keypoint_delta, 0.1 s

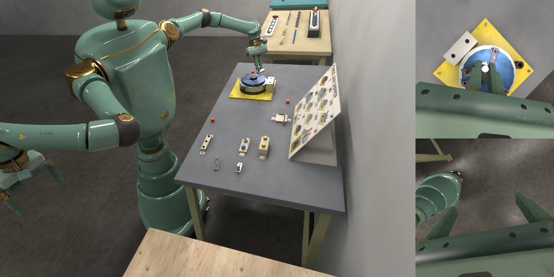R -526 531 460, 0 100 0, -48 0 -88, 110. L 235 652 1418, 10 91 -41, -97 0 -24, 12. Base. Camera 805, -6 63 77, 100 10 0

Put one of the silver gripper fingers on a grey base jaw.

R500500500 L497516533510501503487501496
